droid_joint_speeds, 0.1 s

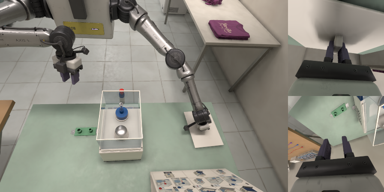R joints 101 17 -93 113 87 -93 115, 441 -5 369, 24 -9 -97, 34 94 0, 34. L joints 65 47 -112 28 85 -52 90, 526 708 36, -4 47 -88, -100 -6 1, 16. Torso joints 323. Base. Camera 894 244 877, -58 10 -81, 6 99 8

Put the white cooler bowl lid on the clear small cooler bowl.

[0.00, -0.01, 0.00, -0.02, 0.00, 0.00, 0.00, 0.64, 0.37, 0.34, -0.09, 0.66, -0.29, -0.20, 0.29, 0.99, 0.000, 0.000, 0.000, 0.00]
